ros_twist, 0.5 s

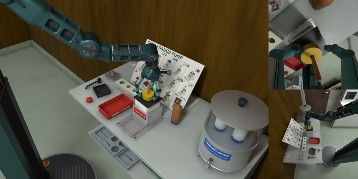R 584 -9 170, -15 -22 -96, -53 -81 26, 70, tips 0 -44 152, 37 21 152, -37 22 152. Base. Camera 311 -855 907, 18 76 -62, 97 -23 1

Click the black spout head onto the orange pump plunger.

twist: {linear: {x: -0.001, y: 0.000, z: 0.134}, angular: {x: 0.00, y: 0.00, z: 0.00}}
gripper: {position: 0.070}
thumb: {thumb_x: 0.000, thumb_y: 0.005, thumb_z: 0.000}
index: {index_x: 0.000, index_y: 0.000, index_z: 0.000}
middle: {middle_x: 0.001, middle_y: -0.001, middle_z: 0.002}
cmd_vel: {linear: {x: 0.000, y: 0.000}, angular: {z: 0.000}}
